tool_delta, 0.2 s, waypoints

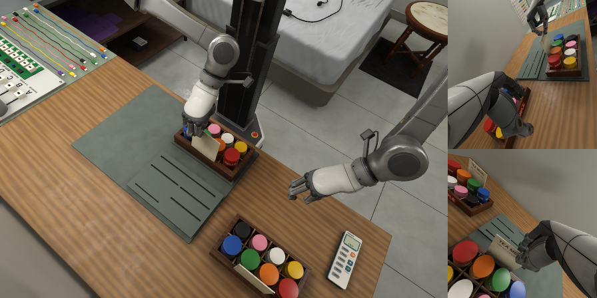R -13 588 419, -3 100 7, -52 4 -86, 0, tips 18 46 133, 25 60 134, 7 58 132, -11 43 71. L 284 589 236, 0 100 0, 99 0 14, 63, tips 12 -11 134, 26 -91 135, 7 -90 135, -11 -43 71. Base. Camera 770, 8 85 52, 100 -10 0

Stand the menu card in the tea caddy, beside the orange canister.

R503500500t504520491i498490496m499491495r500500500 L500500500500500500501t500500500i500500500m500500500r500500500
